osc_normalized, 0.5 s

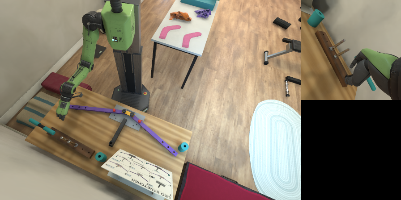R 607 -320 170, 19 -35 -92, 98 5 18, 20, tips 15 22 124, 15 71 125, 6 43 74, -10 40 66. Base. Camera 923 276 1139, -48 -1 -88, -11 99 5

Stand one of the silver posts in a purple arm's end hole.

[-0.005, -0.002, -0.281, 0.000, 0.000, 0.000, 0.58, 0.000, 0.000, 0.000, 0.000, 0.000, 0.000, 0.000, 0.000, 0.000, 0.000, 0.000, 0.000, 0.000, 0.000, 0.000]
